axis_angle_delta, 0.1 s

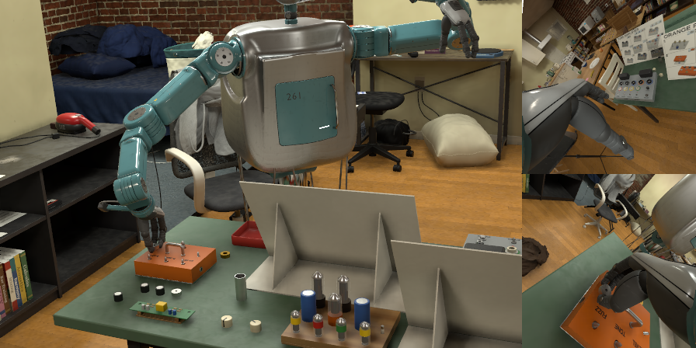R 275 -546 61, 0 0 -100, -73 69 0, 17, tips 15 31 124, 24 63 125, 6 62 125. L 416 315 492, 0 0 -100, -100 0 0, 96, tips 15 12 123, 21 -106 124, 4 -106 125. Base. Camera 1996 -953 807, -88 37 -31, 41 91 -6

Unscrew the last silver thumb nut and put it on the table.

right position: -0.1 0.0 0.0; rotation: -0.19 -0.01 0.98 1.2; gripper: 0.2; thumb: 0.2 1.0 -0.3; index: -0.1 -0.5 -0.2; middle: 0.0 -0.4 -0.1
left position: -0.1 0.0 0.0
base: 0.0 0.0 0.0
